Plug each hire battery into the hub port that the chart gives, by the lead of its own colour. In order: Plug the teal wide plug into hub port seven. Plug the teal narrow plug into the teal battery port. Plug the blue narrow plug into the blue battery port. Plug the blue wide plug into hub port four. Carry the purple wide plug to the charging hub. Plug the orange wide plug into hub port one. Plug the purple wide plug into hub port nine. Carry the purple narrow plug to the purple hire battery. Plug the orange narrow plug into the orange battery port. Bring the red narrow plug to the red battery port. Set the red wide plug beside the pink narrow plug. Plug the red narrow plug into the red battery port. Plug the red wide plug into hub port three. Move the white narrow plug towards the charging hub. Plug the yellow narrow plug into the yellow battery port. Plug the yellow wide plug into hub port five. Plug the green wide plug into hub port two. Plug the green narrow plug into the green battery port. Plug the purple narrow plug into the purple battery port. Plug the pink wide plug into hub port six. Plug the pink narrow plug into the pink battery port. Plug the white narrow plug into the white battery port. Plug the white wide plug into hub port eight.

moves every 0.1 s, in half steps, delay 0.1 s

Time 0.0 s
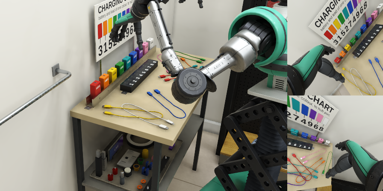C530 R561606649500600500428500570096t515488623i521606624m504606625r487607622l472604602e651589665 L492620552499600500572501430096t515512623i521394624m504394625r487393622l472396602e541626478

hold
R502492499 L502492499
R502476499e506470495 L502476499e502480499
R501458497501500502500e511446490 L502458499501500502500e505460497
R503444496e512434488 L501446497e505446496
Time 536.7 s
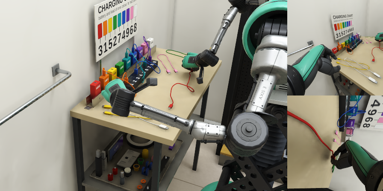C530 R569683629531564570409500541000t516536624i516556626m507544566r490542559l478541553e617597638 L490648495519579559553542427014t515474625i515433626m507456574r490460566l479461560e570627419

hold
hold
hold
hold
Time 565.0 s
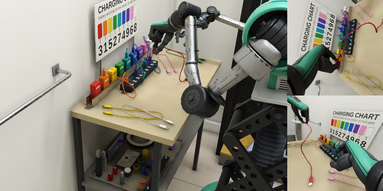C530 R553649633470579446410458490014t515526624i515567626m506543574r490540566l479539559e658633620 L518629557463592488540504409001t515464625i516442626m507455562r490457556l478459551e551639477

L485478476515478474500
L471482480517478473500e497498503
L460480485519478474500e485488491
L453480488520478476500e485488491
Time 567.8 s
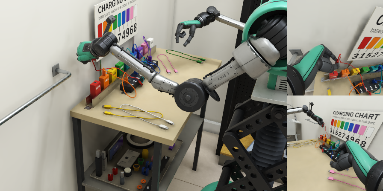C530 R553649633470579446410459490014t515526624i515567626m506543574r490540566l479539559e658633620 L457639555515571569596506473001t515464624i516441626m507455562r490457556l478459551e544632475

L502558499
L500558500504496498500
L500552500504496498500
L500540500
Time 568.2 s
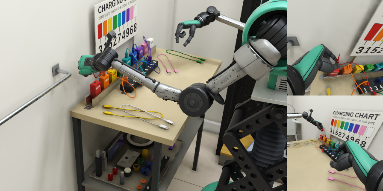C530 R553649633470579446410458490014t515526624i515567626m506543574r490540566l479539559e658633620 L457651555514569571597506475001t515464624i516441626m507455562r490457556l478459551e548636475

L500524500503498501500
L500510500
hold
hold
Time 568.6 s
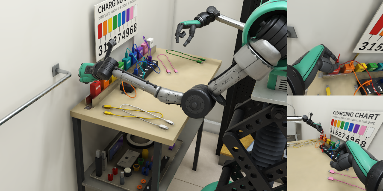C530 R553649633470579446410459490014t515526624i515567626m506543574r490540566l479539559e658633620 L457657555513567573597507477001t515464624i516441626m507455562r490457556l478459551e550637476

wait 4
L501510497503510503500
L501518497506520504500
L498518496504516505500
L499510498
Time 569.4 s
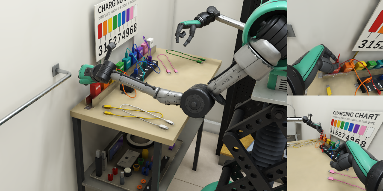C530 R553649633470579446410458490014t515526624i515567626m506543574r490540566l479539559e658633620 L458659555516566573596508472001t515464624i516441626m507455562r490457556l478459551e549636476

L499510498500504500500
L499510498500504500500
L500510500500506500500t501485495i502515494
L502512504t501483494i503518493
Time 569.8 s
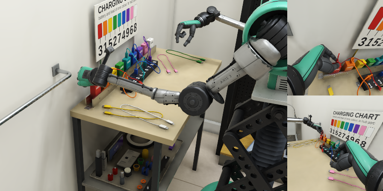C530 R553649633470579446410458490014t515526624i515567626m506543574r490540566l479539559e658633620 L457661554519565573594510466001t516464624i516441626m507455562r490457556l478459551e547635476

L502514504499504498500t501480493i504520492
L502514499t501478491i504522491
Lt501475490i504525489
Lt500473488i502528487
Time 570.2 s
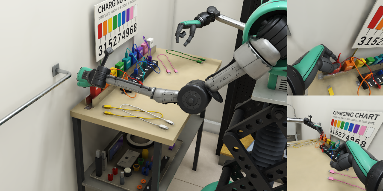C530 R553649633470579446410458490014t515526624i515567626m506543574r490540566l479539559e658633620 L457662554521565573593510464000t517463624i518441626m507455562r490457556l478459551e546634477

Li502528487
hold
hold
L501510497
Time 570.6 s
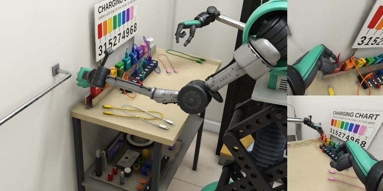C530 R553649633470579446410458490014t515526624i515567626m506543574r490540566l479539559e658633620 L457662554521565573593510464000t517463624i517441626m507455562r490457556l478459551e546634477

hold
L503512501497502499500
L502514505e494496496
L503516501499502498500
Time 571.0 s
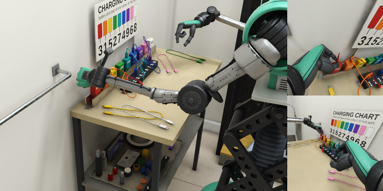C530 R553649633470579446410458490014t515526624i515567626m506543574r490540566l479539559e658633620 L457662554522565573592510463000t517463624i517441626m507455562r490457556l478459551e546634477

L504516494499502498500
L504516498
L504514505
L504514505
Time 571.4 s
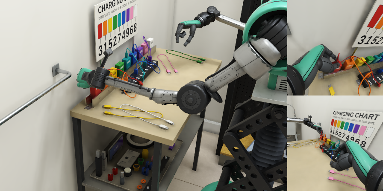C530 R553649633470579446410458490014t515526624i515567626m506543574r490540566l479539559e658633620 L457662554523565573592510462000t517462624i517441626m507455562r490457556l478459551e546634476

L503514501
hold
L500514500
hold
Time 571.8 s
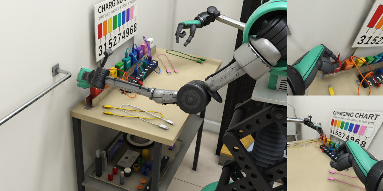C530 R553649633470579446410458490014t515526624i515567626m506543574r490540566l479539559e658633620 L458662554522565573592510462000t517462624i517441626m507455562r490457556l478459551e546634476

hold
L503514501
hold
hold
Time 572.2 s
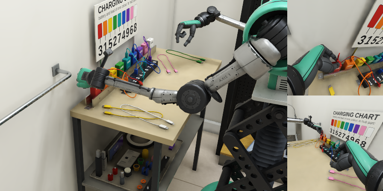C530 R553649633470579446410458490014t515526624i515567626m506543574r490540566l479539559e658633620 L457662554523565573592510462000t517462624i517441626m507455562r490457556l478459551e545634476

L503516501t501466482i506537479
L503520501t502464480i507539476
L502522504
L503524507
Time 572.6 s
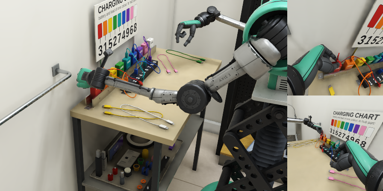C530 R553648633470579446410458490014t515526624i515567626m506543574r490540566l479539559e658633620 L457663554522565573592511462000t517462624i516441626m507455562r490457556l478459551e545634476

L505524502
L507524497
L508524499t498468482i509541476
L506522504t497469483
